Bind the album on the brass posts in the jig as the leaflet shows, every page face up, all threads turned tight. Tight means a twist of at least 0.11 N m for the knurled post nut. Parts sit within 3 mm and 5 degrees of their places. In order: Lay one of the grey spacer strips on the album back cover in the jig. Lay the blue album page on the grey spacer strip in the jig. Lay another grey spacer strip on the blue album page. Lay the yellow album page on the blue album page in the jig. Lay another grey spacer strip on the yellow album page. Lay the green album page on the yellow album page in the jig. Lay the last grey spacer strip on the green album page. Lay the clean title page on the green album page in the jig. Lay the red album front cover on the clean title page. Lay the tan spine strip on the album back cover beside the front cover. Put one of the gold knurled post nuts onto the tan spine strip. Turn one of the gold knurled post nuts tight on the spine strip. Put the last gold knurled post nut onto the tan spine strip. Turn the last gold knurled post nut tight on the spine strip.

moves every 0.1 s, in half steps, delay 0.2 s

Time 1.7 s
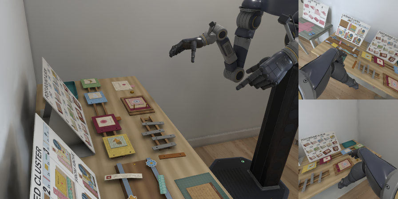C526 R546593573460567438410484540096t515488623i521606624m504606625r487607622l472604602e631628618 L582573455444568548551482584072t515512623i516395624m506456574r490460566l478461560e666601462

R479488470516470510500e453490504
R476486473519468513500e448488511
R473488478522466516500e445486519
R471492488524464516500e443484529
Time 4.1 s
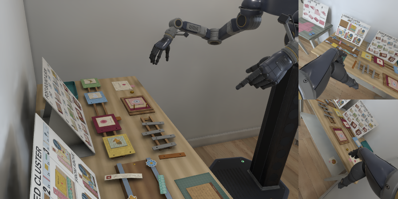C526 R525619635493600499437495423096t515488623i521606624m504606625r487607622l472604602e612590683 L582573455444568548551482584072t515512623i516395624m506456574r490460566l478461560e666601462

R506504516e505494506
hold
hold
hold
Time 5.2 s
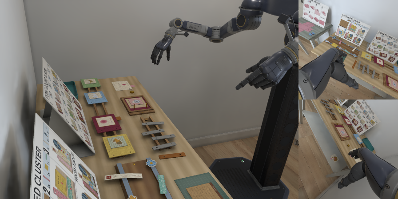C526 R527621640495600501436498423096t515488623i521606624m504606625r487607622l472604602e615587686 L582573455444568548551482584072t515512623i516395624m506456574r490460566l478461560e666601462

L496512517492514497500t500488501i499511501
L492518528489522494500i500512501
L491522535486528493500t500489499i500511497
L490526540485530492500t500491495i500511489
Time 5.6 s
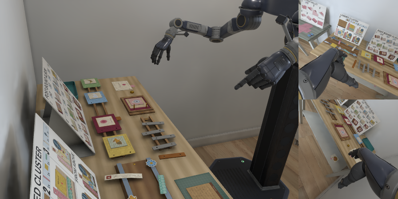C526 R527621640495600501436498423096t515488623i521606624m504606625r487607622l472604602e615587686 L582575457449571549557484581059t515504625i515403626m506456574r490460566l478461560e665601462

L490526540484530490500t500489489i501514482
L489526542484532490500t500488484i501511486
L489526542482532492500t501490486i502510492
L491526542482532492500t501489492i500503498e490494495
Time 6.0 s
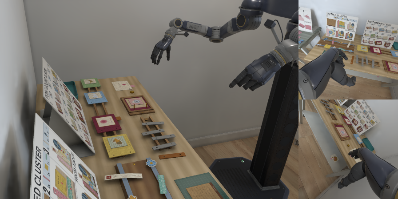C526 R527621640495600501436498423096t515488623i521606624m504606625r487607622l472604602e615587686 L580580465464578551571488569040t515492620i515418615m506456574r490460566l478461560e664601462

L490526543481532493500t500497497i500505500e490496495
L491526542479530497500t500495499e490502501
L491526542477528501500t500498499i501504499m500500499r500500499l501500499e492508507
L493524541476526505500t500499500i500501500m501500500r500499500e498512510
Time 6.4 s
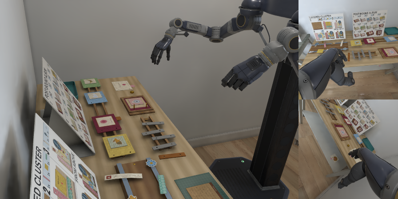C526 R527621640495600501436498423096t515488623i521606624m504606625r487607622l472604602e615587686 L577588475483588545587492549024t516480607i516427608m506456574r490460566l478461560e660601462

L493522541475526508500t500499500i500503499m500500499r500500499
L494522539477526510500t501494499i501507498m500500497r500500497l500500498
L494522539474526510500t501499500i500499500m499500500r500500501l500500501
L496524538474524510500m500500501r500500501l500500501
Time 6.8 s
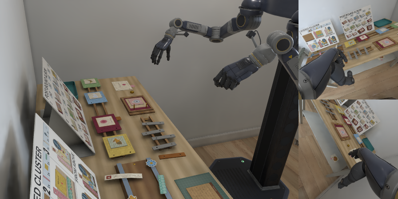C526 R527621640495600501436498423096t515488623i521606624m504606625r487607622l472604602e615587686 L576593483487594531595503531020t516478606i517430607m506456574r490460566l479461559e660604464

L494524539475524508500t500503501
L494524539475526508500
L496524541477526510500
L494526542478528508500e508512515
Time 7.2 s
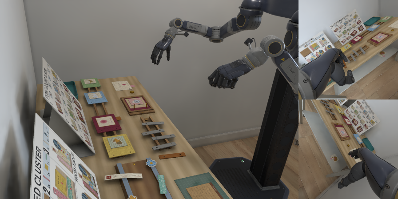C526 R527621640495600501436498423096t515488623i521606624m504606625r487607622l472604602e615587686 L574598490485597517598512513019t517477606i517429607m506456574r490460566l479461560e660607467

L493528543480530507500e506510510
L493530543484532506500e505512512
L494530545487534506500e502512511
L494530545488534505500e501508510
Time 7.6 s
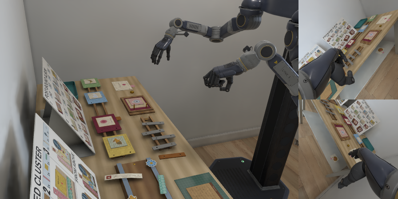C526 R527621640495600501436498423096t515488623i521606624m504606625r487607622l472604602e615587686 L572604499482598503598518489020t517478607i517429607m506456574r490460566l479461560e661609470

L493532543488534505500e498504507
L491532545488534505500
L493530546488534505500
L494530545488534508500
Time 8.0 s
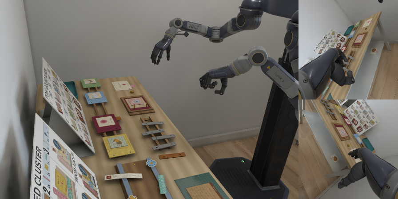C526 R527621640495600501436498423096t515488623i521606624m504606625r487607622l472604602e615587686 L570612510478598498589519459020t517478607i517429607m506456574r490460566l479461560e661611473

L494532545489534509500
L494532545491534511500
L496532544489534512500
L496530544491532514500
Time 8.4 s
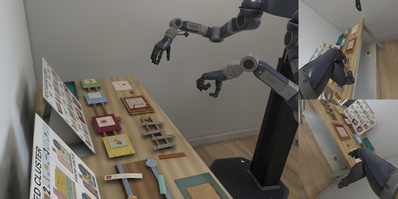C526 R527621640495600501436498423096t515488623i521606624m504606625r487607622l472604602e615587686 L567619520472596496574519436020t517478607i517429607m506456574r490460566l479461560e660612473

L494530542492532515500
L494530542492534515500
L494530542491532514500
L496530541491530514500
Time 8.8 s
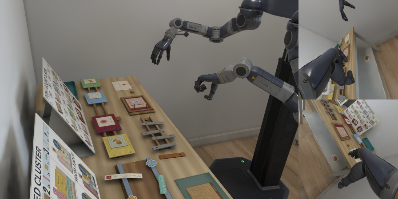C526 R527621640495600501436498423096t515488623i521606624m504606625r487607622l472604602e615587686 L565626530462592497554520418020t517478607i517429607m506456574r490460566l479461560e659612473

L496530538493528514500
L495526534496524511500
L496522532498518510500
L497520527499514508500
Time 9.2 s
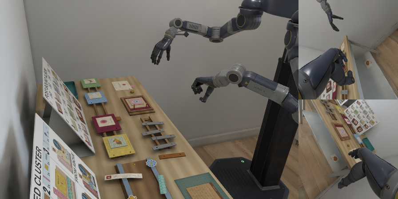C526 R527621640495600501436498423096t515488623i521606624m504606625r487607622l472604602e615587686 L563632538454589501534518408020t517478607i517429607m506456574r490460566l479461560e656611472

L498516523501512507500
L499510511
hold
L503500500
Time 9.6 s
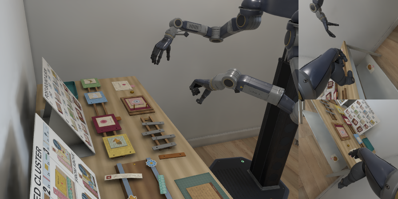C526 R527621640495600501436498423096t515488623i521606624m504606625r487607622l472604602e615587686 L562637544449586506522519404020t517478607i517429607m506456574r490460566l479461560e654612473

hold
hold
B506502502
B515506506
B526510510
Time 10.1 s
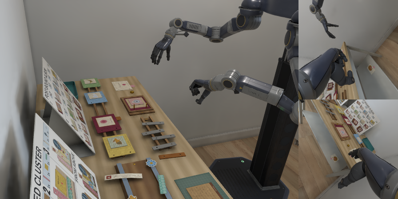C526 R527621640495600501437498423096t515488623i521606624m504606625r487607622l472604602e614587685 L562637545448585506521520404020t517478607i517429607m506456574r490460566l479461560e653612473

B536514514
B545517517
B550519520
B553520521
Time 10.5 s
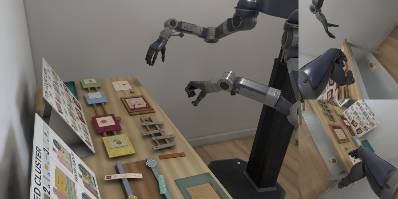C526 R516620631495600501439497421096t515488623i521606624m504606625r487607622l472604602e602587678 L554637536448585504524519405020t517478607i517429607m506456574r490460566l479461560e647612467

B555521522
B555521521
B551520520
B546518518
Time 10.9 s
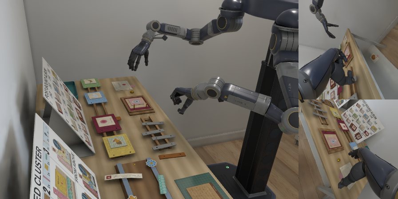C526 R488621605495600500445498417096t515488623i521606624m504606625r487607622l472604602e568587656 L533637513448586501531520407020t517478607i517429607m506456574r490460566l479461560e629612449

B539515516
B530511512
B520507508
L505496503 B509503504
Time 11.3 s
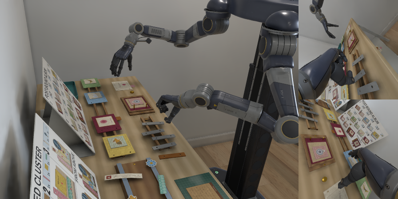C526 R469621584495600501449498414096t515488623i521606624m504606625r487607622l472604602e549587642 L518637495448586498535520409020t517478607i517429607m506456574r490460566l479461560e620612438

hold
hold
hold
hold
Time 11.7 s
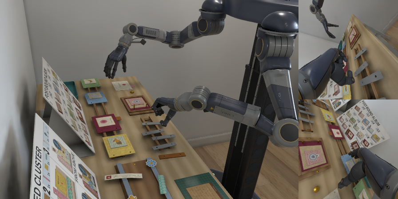C526 R466621580495600500450498414096t515488623i521606624m504606625r487607622l472604602e546587640 L516637492448586498536520409020t517478607i517429607m506456574r490460566l479461560e619612436

hold
hold
hold
hold
